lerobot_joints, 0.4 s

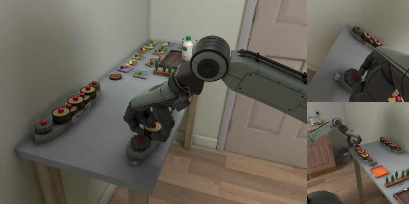R joints -24 -9 117 -11 -72 17, 485 158 800, 0 0 -100, 99 11 0, 9, tips 22 36 129, 24 76 130, 8 52 88, -13 48 78. Torso joints 654. Base. Camera 185 562 1198, 50 -70 -51, -80 -59 3
{"j1.pos": -23.7, "j2.pos": -8.8, "j3.pos": 116.7, "j4.pos": -10.7, "j5.pos": -72.4, "j6.pos": 17.2, "grip.pos": 8, "thumb_x.pos": 21.8, "thumb_y.pos": 36.0, "thumb_z.pos": 128.5, "index_x.pos": 23.5, "index_y.pos": 76.2, "index_z.pos": 130.1, "middle_x.pos": 8.2, "middle_y.pos": 51.8, "middle_z.pos": 88.0, "ring_x.pos": -13.3, "ring_y.pos": 47.9, "ring_z.pos": 78.2, "t1.pos": 654.1, "forward.pos": 0.0, "left.pos": 0.0, "turn_left.pos": 0.0}

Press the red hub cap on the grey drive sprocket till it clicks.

{"j1.pos": -23.8, "j2.pos": -9.5, "j3.pos": 113.7, "j4.pos": -11.0, "j5.pos": -69.0, "j6.pos": 18.0, "grip.pos": 8, "thumb_x.pos": 21.9, "thumb_y.pos": 36.2, "thumb_z.pos": 128.5, "index_x.pos": 23.2, "index_y.pos": 76.2, "index_z.pos": 130.1, "middle_x.pos": 8.1, "middle_y.pos": 52.1, "middle_z.pos": 88.8, "ring_x.pos": -13.3, "ring_y.pos": 48.7, "ring_z.pos": 79.8, "t1.pos": 653.8, "forward.pos": 0.0, "left.pos": 0.0, "turn_left.pos": 0.0}
